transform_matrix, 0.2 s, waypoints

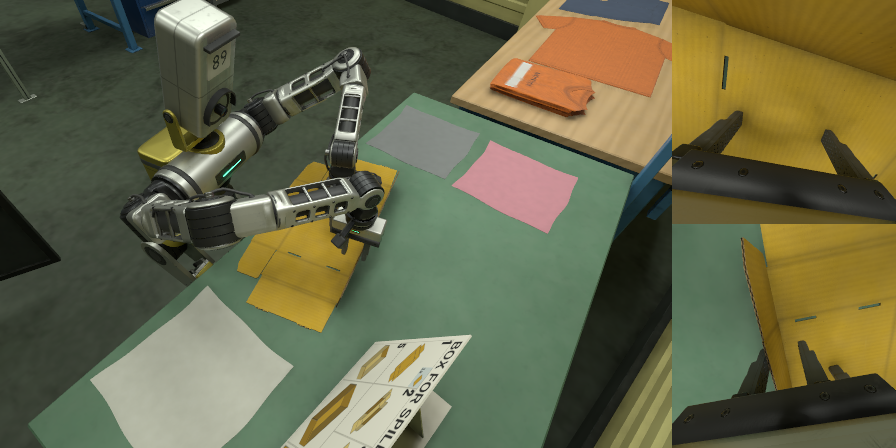R 479 -37 887, -4 0 -100, -99 -12 4, 39. L 377 102 835, 1 0 -100, 13 -99 0, 110. Base. Camera 674 -552 1622, -28 59 -76, 89 45 2
right matrix: 0.117 -0.992 -0.045 0.479 -0.993 -0.117 -0.002 -0.037 -0.003 0.045 -0.999 0.887; gripper: 0.039
left matrix: 0.992 0.127 0.005 0.377 0.127 -0.992 0.000 0.102 0.005 0.001 -1.000 0.835; gripper: 0.110
base: 0.000 0.000 0.000

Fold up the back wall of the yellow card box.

right matrix: 0.117 -0.992 -0.046 0.479 -0.993 -0.117 -0.002 -0.037 -0.003 0.046 -0.999 0.887
left matrix: 0.992 0.128 0.004 0.378 0.128 -0.992 -0.008 0.104 0.003 0.008 -1.000 0.822
